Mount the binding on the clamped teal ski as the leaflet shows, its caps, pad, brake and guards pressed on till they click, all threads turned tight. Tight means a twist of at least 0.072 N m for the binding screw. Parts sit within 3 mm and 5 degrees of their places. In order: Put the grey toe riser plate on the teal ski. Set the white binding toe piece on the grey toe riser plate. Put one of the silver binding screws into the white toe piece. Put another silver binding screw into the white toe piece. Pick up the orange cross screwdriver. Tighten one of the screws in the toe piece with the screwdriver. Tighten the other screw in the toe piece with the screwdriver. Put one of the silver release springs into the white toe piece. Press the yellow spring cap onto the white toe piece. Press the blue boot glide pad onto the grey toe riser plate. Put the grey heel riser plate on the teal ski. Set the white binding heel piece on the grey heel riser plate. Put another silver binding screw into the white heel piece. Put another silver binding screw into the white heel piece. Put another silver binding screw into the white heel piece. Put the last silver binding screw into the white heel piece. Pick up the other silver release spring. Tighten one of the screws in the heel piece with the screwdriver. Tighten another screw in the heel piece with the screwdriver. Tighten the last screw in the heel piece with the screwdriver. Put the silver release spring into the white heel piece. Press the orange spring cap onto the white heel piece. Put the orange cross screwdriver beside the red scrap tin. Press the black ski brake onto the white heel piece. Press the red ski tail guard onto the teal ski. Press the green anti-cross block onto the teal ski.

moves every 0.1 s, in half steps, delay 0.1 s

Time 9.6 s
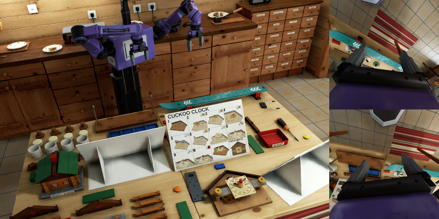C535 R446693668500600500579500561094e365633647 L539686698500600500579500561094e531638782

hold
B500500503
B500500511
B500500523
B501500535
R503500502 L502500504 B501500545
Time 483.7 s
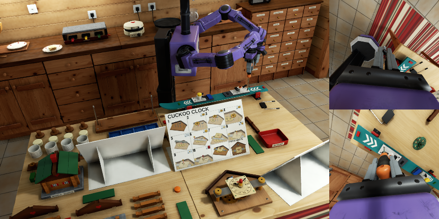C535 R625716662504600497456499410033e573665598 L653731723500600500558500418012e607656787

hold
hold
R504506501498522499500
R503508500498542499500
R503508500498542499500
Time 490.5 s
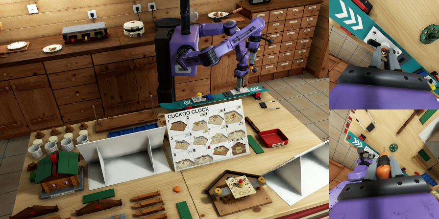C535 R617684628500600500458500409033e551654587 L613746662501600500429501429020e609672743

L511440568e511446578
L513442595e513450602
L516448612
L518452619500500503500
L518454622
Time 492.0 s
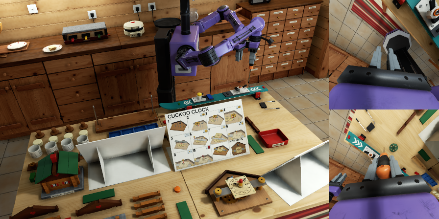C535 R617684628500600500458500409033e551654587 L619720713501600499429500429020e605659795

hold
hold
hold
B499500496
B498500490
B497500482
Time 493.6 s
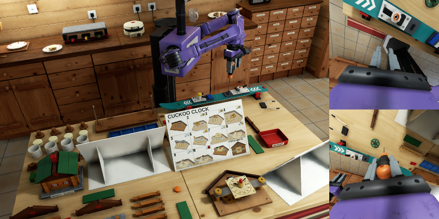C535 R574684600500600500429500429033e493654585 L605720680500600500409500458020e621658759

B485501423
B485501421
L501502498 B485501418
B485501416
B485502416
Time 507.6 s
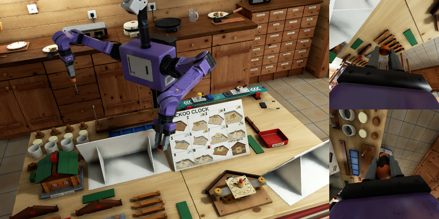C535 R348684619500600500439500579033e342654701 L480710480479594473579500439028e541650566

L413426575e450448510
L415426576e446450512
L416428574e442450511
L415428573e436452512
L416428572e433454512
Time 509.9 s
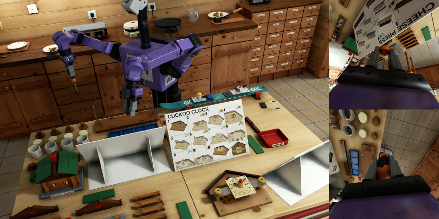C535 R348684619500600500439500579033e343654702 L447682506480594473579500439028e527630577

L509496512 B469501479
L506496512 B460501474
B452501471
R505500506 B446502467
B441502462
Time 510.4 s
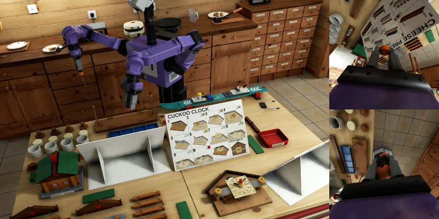C535 R355684643500600500445500583033e357654726 L446682523478594475574500433028e531630587

B436502461
B433502460
R505498504 B431503458
L506500502 B431503457
B431503459
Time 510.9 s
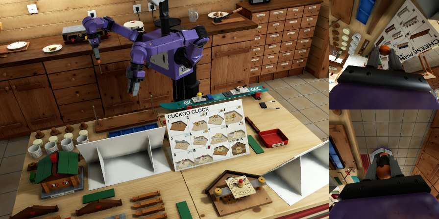C535 R375684687500600500458500591033e389654769 L446682555474594478563500423028e540630605

B433502461
B435502464
B441502463
R510500457 B447502467
B453501472
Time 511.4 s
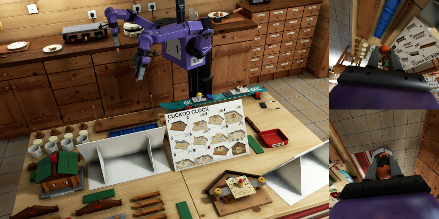C535 R404684733501600499473501596033e432652806 L453682590471594482550499413028e553632621

B461501476
B469501480
B477501485
R494504488 L498508489 B486501493
hold
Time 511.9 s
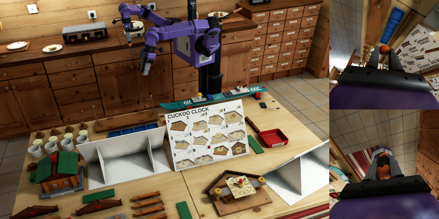C535 R420684751500600499481501598033e450652820 L458681606469594484543499410028e558632628

B500500507
B501500515
B500500525
R503500500 L503498500 B500500533
R506498492 B500500542
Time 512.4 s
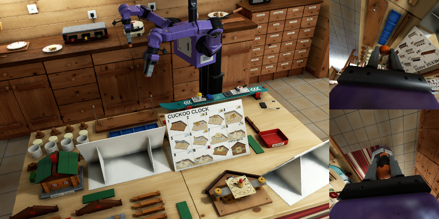C535 R420684745501600500477500597033e448652816 L464682601470594484547499412028e564632629

B500500549
L503504492 B500500557
B500500563
R501500498 B499500568
B499500572
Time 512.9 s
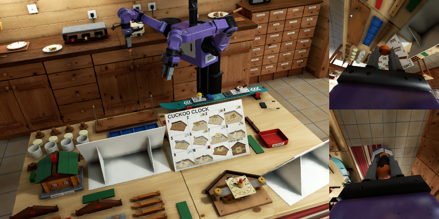C535 R422684719500600500459500591033e436652795 L493682586474594478563500422028e586632633

L507502498 B500500577
R504500495 B500500580
B499500582
B500500586
B500500583
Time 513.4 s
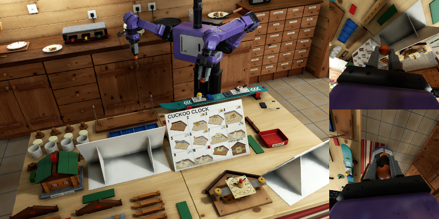C535 R440682683499600500434499575033e426653760 L546682576480594472582501443028e614631647

B500500579
B499500577
B499500575
B499500571
B499500565
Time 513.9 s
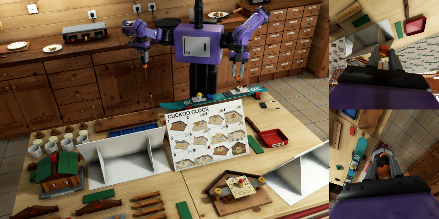C535 R458684651501600500415501553033e426654722 L590682581491594467595499470028e637631668

L491500496 B500500558
B500500550
B500500543
L504504495 B500500535
R504500498 B500500527
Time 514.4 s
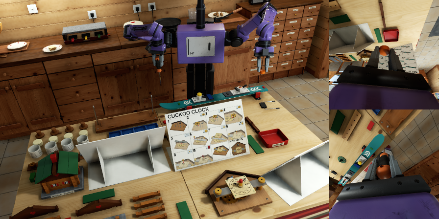C535 R479684634500600500406500534033e433654696 L624682593498594466600499491028e651631688

B500500518
L492500494 B500500509
hold
R497502498 L496502495
hold
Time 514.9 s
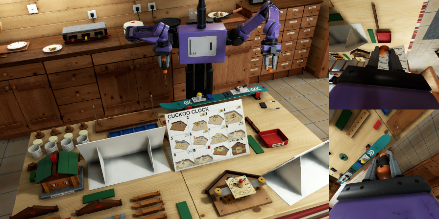C535 R487684630500600500404500528033e436654689 L633682597499594466600500497028e654631694

hold
hold
hold
L488524519500530500500
L477546543500562500500
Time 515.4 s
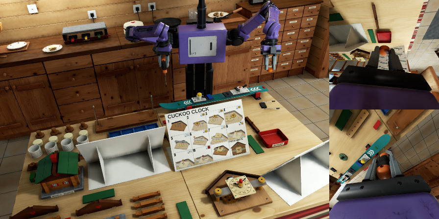C535 R486684630500600500404500528033e436654689 L633682597499594466600500497028e654631694

L472566564500588500500
L470572573502598501500e596572552
L468574576502602501500e592588544
L466574577502602501500e585600537
L466574577502602501500e572596534
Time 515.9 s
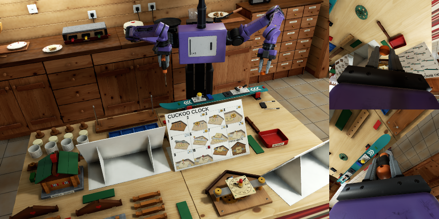C535 R487684630500600500404500528033e436654689 L628694610482594471583499444028e668641700

L470572580502602501500e557586531
L471574581502602501500
L473574582502602501500
L473574582500602500500
L474574581500602500500
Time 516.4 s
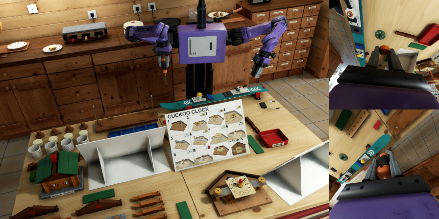C535 R486684630500600500404500528033e436654689 L621709627467594492524500403028e678657702

L474574581502602501500
L477574580502602501500
L478574582502602501500
L480574580500602500500
L481574578500602500500
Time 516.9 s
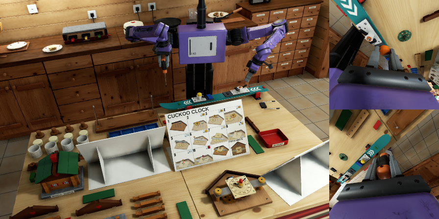C535 R486684630500600500404500528033e436654689 L616724644470594516453500412028e680662701

L482574577500600500500
L484572568502594501500
L487568558502582501500
L492550537500556500500
L497528518500530500500
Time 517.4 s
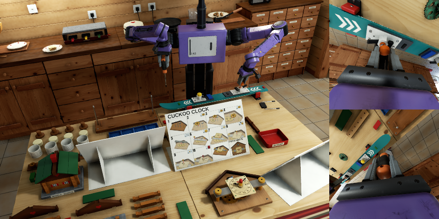C535 R486684630500600500404500528033e436654689 L612738660487594532407500462028e678664695

hold
hold
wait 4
L499504494
L497506490
hold
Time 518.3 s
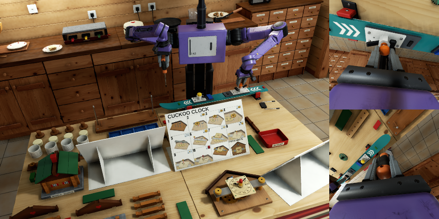C535 R486684630500600500404500528033e436654689 L612741662491594533403500475028e677664693

hold
L499504494
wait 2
L501504498
L503506500
L503508502
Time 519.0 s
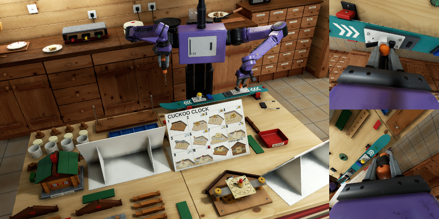C535 R486684630500600500404500528033e436654689 L612742662491594533403500475028e676664692

L505508504
L503510502
L503512500
L501516498
L501516498
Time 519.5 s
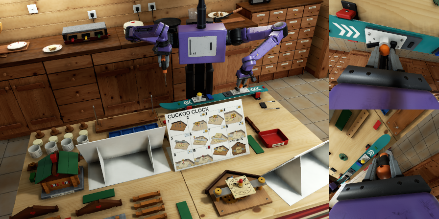C535 R486684630500600500404500528033e436654689 L612743663491594533403500475028e677664693

L500516497
L500516497
L500504497
hold
hold
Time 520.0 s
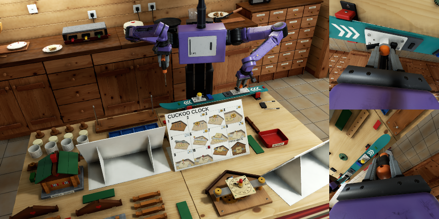C535 R486684630500600500404500528033e436654689 L612744663491594533403500475028e677665693

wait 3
L501504496
L501506496
L502506497
hold
L501506498
L500506500
hold
L497506500
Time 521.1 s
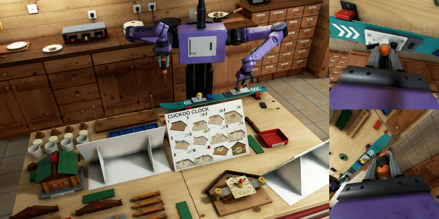C535 R486684630500600500404500528033e436654689 L612744663491594533403500475028e677665693

L497506498
L496506495
L499504492
L503504492
hold
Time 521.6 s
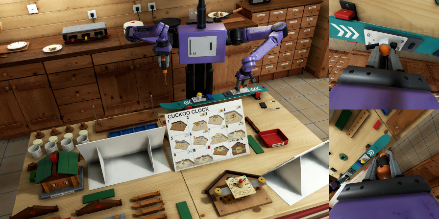C535 R486684630500600500404500528033e436654689 L612745663492594533403500475028e677665692

L505502496
hold
L503502500
hold
L500504500501500498500
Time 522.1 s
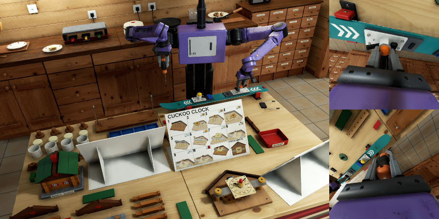C535 R486684630500600500404500528033e436654689 L612744663491594533403500475028e677665693

L497504498
L495504496
L498502496
L501502496
hold
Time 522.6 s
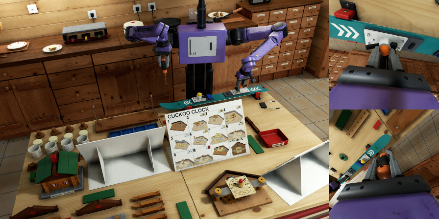C535 R486684630500600500404500528033e436654689 L612745663492594534403501475028e676664692

hold
hold
L501506496
L501508496
L501510496
L501512496
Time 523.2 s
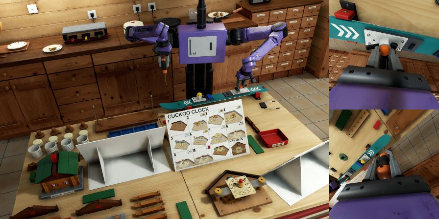C535 R486684630500600500404500528033e436654689 L612745663492594534403500475028e677665692

L501512496
hold
L499504494
L501504496
hold
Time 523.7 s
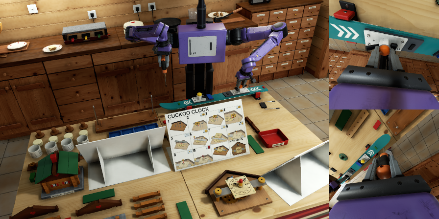C535 R486684630500600500404500528033e436654689 L612745663492594534403500475028e676665692

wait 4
L501512498
L500520500
L500524500
L500528500
L500530500
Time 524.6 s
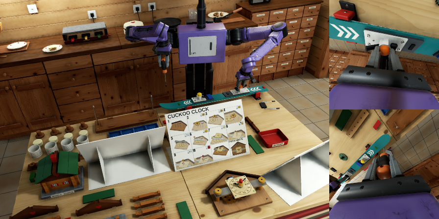C535 R486684630500600500404500528033e436654689 L612745663492594533403500475028e676665692

L500530500
hold
hold
L501522498
L501512498
L502506497
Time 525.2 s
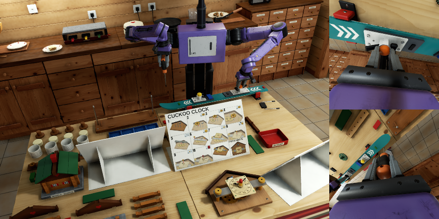C535 R486684630500600500404500528033e436654689 L612746663492594533403500475028e676665692

L501502496
L501500496
hold
hold
hold
L500504497
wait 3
L500504497500500500510
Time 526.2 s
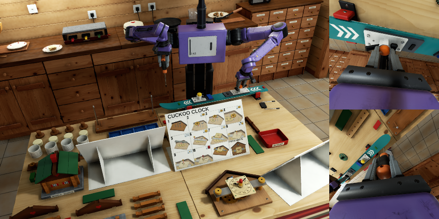C535 R486684630500600500404500528033e436654689 L612746663492594533403500475028e676664692

L500504497500500500507
hold
hold
hold
hold
R527518498490472503500 L495468494500496500500
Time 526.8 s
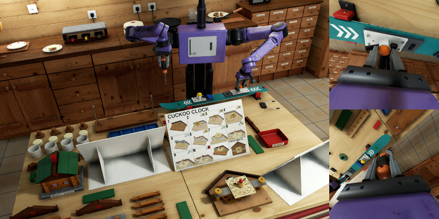C535 R486684630500600500404500528033e436654689 L612746663492594533403500475035e676665692

R552534497480444507500 L487436488500488500500
R577546498471422508500 L459416474498466499500
R587548498466414505500 L431420463497446498500
R591550499466410499500 L405430450497432498500
R592550497465408496500 L391440445497426498500
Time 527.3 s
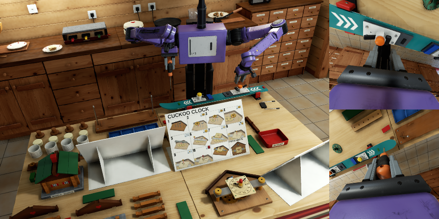C535 R499691630499599483401497486033e436657688 L605732659486595529410501456035e672656691

R594552498466408492500 L385446440496422499500e447438475
R599550502467408487500 L385450440495422496500e439438474
R602548504469408481500 L386452439495422496500
R602548507471408478500 L386452439495422496500
R601548509474408475500 L384452438495422496500
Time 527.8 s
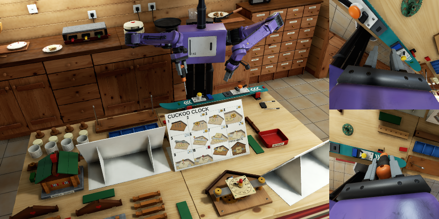C535 R516700630519593468425492434033e434663686 L584722649477596517442501419035e661645684

R602548512476408472500 L387454440497422498500
R600546513479408469500 L399458444497430498500
R601546516483410467500 L418466453497442498500
R596544515488414466500 L447478467498462499500
R585538514491422468500
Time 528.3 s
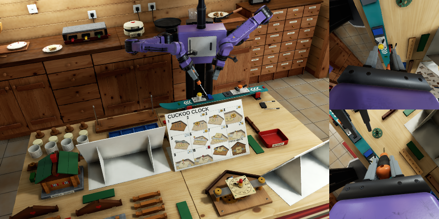C535 R539710634558579481485488402033e435675681 L561711637475597501493499400035e638631680

R558528509495446476500 L490498490
hold
R511506498498490493500
L498502499
hold
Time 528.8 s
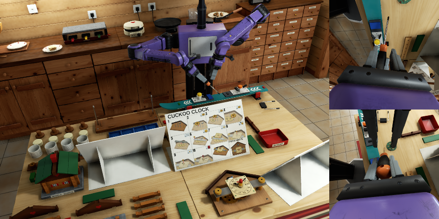C535 R549714636571571498513485402033e438680677 L559711636475597500498499400035e636631680

hold
L501502496500500500509
hold
L500502497
hold
hold
